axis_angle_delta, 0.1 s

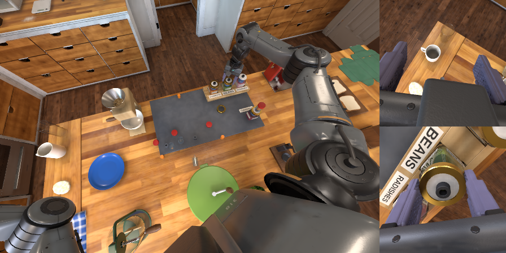R 491 -600 1029, 0 0 -100, 89 46 0, 58. L 685 472 1423, 71 0 -70, 0 -100 0, 94. Base. Head -39 69. Camera 203 -35 1688, 28 -23 -93, -63 -77 0

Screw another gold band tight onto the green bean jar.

right position: 0.0 0.0 0.1; rotation: 0.00 0.00 1.00 1.5; gripper: 6.8
left position: 0.0 0.0 0.0
base: 0.0 0.0 0.0
